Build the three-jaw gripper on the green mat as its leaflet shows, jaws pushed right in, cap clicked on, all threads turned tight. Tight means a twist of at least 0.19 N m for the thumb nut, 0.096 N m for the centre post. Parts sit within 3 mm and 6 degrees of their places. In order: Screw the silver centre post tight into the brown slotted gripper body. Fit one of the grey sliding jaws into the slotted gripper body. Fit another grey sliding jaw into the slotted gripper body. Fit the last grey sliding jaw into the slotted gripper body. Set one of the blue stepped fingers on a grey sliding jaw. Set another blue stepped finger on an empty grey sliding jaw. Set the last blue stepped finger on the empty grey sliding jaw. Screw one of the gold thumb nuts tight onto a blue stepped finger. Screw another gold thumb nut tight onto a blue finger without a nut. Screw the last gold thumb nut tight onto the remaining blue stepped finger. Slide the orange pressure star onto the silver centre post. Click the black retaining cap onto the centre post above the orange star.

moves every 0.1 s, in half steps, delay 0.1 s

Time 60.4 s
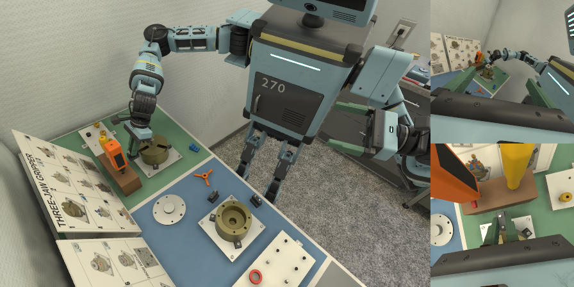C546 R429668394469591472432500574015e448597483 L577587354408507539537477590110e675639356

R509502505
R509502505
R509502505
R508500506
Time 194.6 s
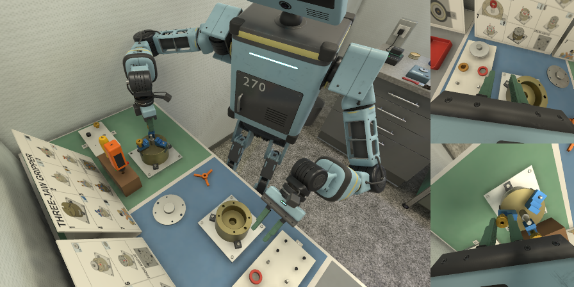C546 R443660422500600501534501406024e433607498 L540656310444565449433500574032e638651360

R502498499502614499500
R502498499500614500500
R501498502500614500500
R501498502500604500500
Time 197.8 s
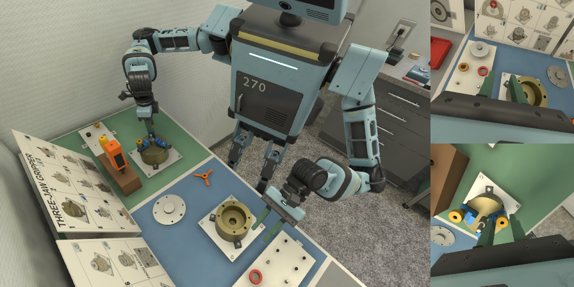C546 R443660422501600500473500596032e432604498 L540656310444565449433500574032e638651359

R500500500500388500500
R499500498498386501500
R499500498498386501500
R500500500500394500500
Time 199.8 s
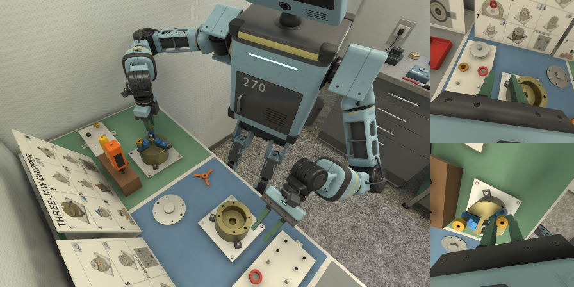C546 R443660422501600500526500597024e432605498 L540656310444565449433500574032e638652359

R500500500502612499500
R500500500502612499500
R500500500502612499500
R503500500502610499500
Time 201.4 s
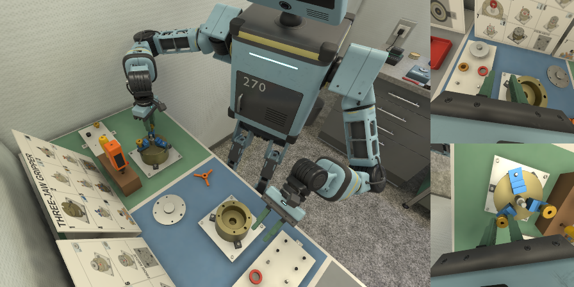C546 R443660422501600500459501409025e433607498 L540656310444565449433500574032e638651359

R500500500500568500500
hold
hold
R500500500500502500500
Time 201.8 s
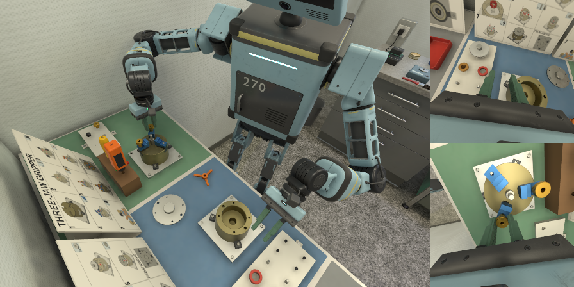C546 R443660422501600500426501432024e433608498 L540656310444565449433500574032e638651359

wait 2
R500500500500458500510
R500500500500414500508
R500500500500394500500
R500498500500396500500
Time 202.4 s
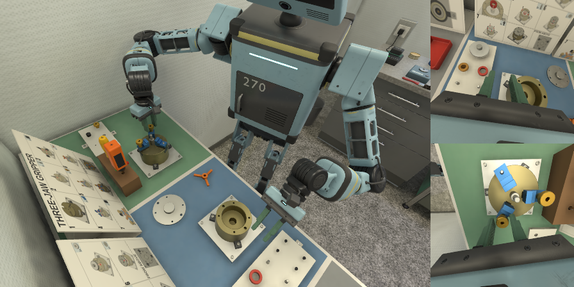C546 R443660422501600500450501413032e433608498 L540656310444565449433500574032e638651359

R500500500498394501500
R500500500498394501500e498490501
R500500500500394500500
R500498500500396500500
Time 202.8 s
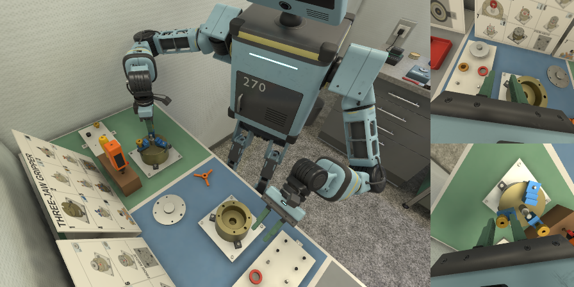C546 R443660422501600500535500406032e433606498 L540656310444565449433500574032e638651359

R500502500500394500500
R500500500498394501500
R500500500498394501500
R498500501500394500500
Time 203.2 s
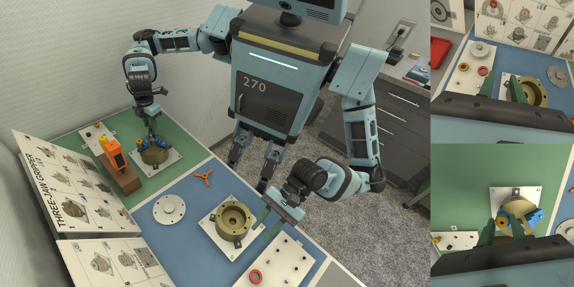C546 R443660422501600500587500450032e433606498 L540656310444565449433500574032e638651360

R500500500500394500500
R500500500500394500500
R500500500500394500500
R500500500500402500500e498490501
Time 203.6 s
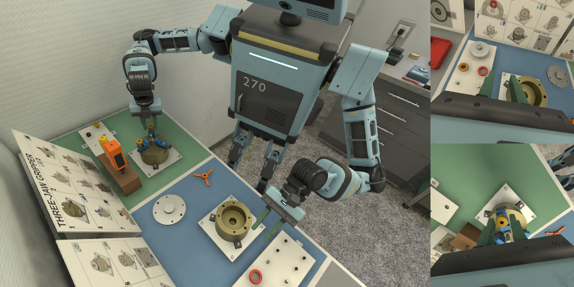C546 R443660422501600501596499526032e433606498 L540656310444565449433500574032e638651359

R500500500499438498500
R500500500498478501500
hold
R500500500500500500500
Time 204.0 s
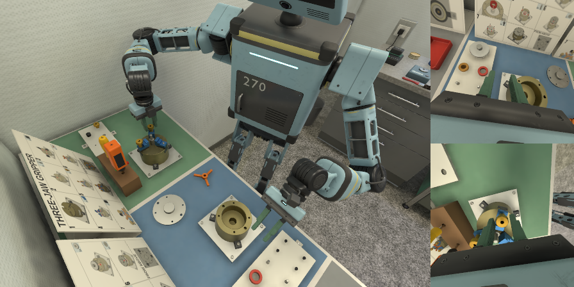C546 R443660422501600500574499568032e432605498 L540656310444565449433500574032e638651360

hold
hold
R500500500500546500480
R500500500500592500500
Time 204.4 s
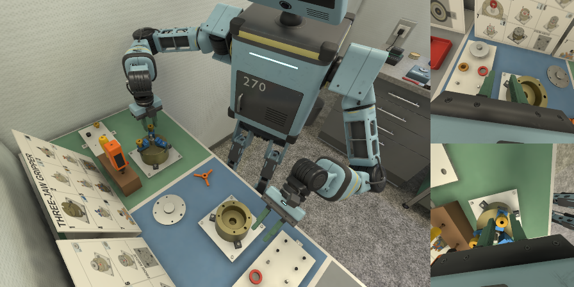C546 R443660422501600500574499568032e432605498 L540656310444565449433500574032e638651360

R500500500502608499500
R500500500502608499500
R500500500502612499500
R501500502502612499500
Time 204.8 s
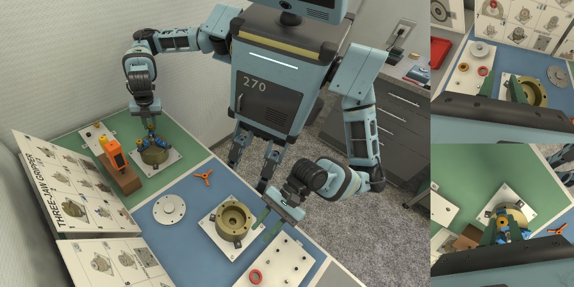C546 R443660422501600500600499502025e433606498 L540656310444565449433500574032e638651360

R501500502502610499500
R500500500502612499500e498498501
R502500499500612500500
R500500500500612500500
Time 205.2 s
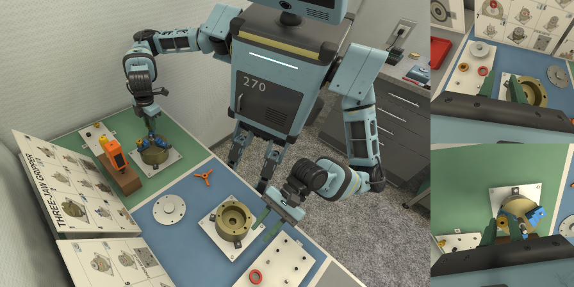C546 R443660422501600501570500429024e433606498 L540656310444565449433500574032e638651360

R500500500500612500500
R499500498499604498500
R500500500500566500500
hold
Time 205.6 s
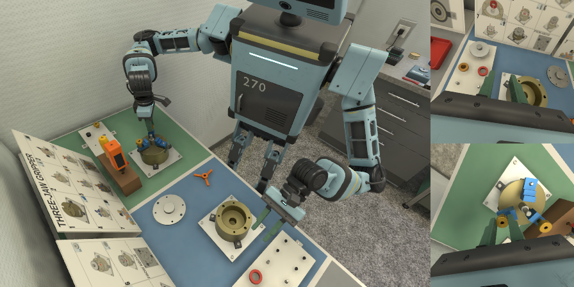C546 R443660422501600500492500400025e433607498 L540656310444565449433500574032e638651359

R500500500500506500500
hold
hold
hold
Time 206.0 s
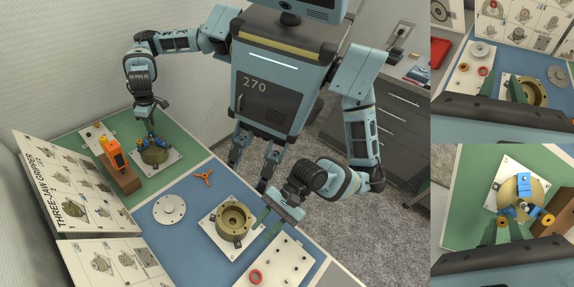C546 R443660422501600500487500401024e433607498 L540656310444565449433500574032e638651359

R500500497
R501500494
R502500493
R502500490
hold
R498500501500500500500
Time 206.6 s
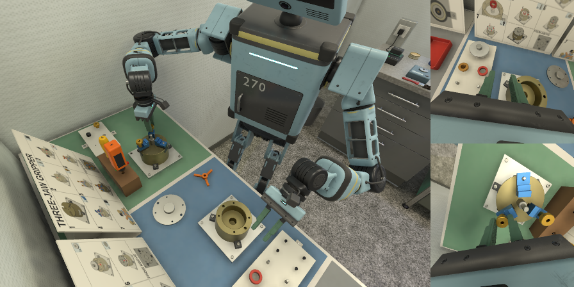C546 R443660422501600501487501401024e433608497 L540656310444565449433500574032e638651360

hold
hold
R500500500
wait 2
R500500500499500498510
